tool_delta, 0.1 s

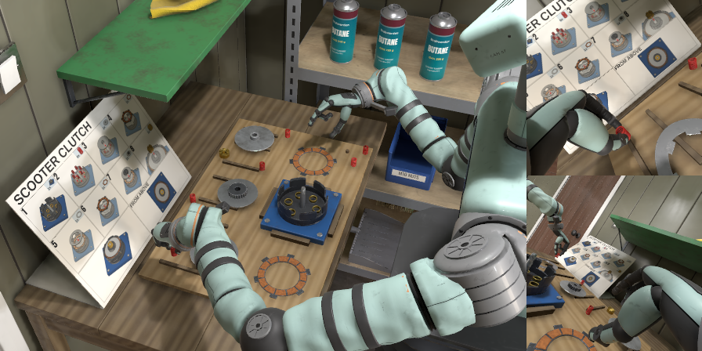R 143 927 1169, -53 76 -38, -80 -60 -8, 38, tips 13 5 104, 13 73 106, 5 37 63. L -191 972 824, 3 98 21, 92 6 -40, 2, tips 12 -30 104, 13 -51 105, 5 -37 58. Base. Camera 1043, 0 68 73, 100 0 0

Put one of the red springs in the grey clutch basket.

R500500500500500500483t500513500i500489500m500500501 L538529497496501513498t501492498i501508498m500500499 B500500500
